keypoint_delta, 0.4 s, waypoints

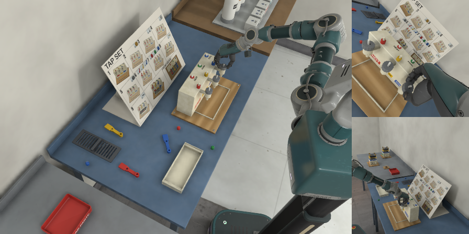R 307 1058 1113, 0 100 -1, -98 0 20, 25, tips 15 24 124, 24 63 126, 7 64 126, -10 41 58, -22 41 53. Base. Camera 2042, 5 80 59, 100 -7 0

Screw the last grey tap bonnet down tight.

R502501500483500496517500505t502522494i498489497m499486495r500503498l500501498 B500500500
